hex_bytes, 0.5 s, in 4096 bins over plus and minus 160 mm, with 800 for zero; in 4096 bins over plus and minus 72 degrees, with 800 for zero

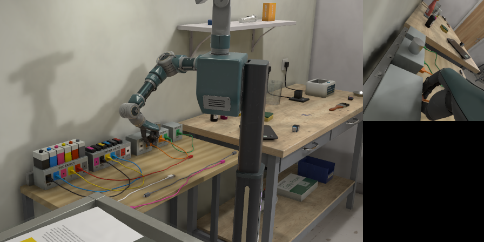R -138 694 1919, 5 99 10, 80 -10 59, 7, tips 13 37 124, 24 59 126, 8 59 126, -10 43 56, -22 42 51. Base. Camera 746, 1 29 96, 100 -2 0

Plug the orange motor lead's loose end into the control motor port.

8387DE80A802803800FFF81D8A376E7EC7A17C57F67AA7C9800800800800800800800800800
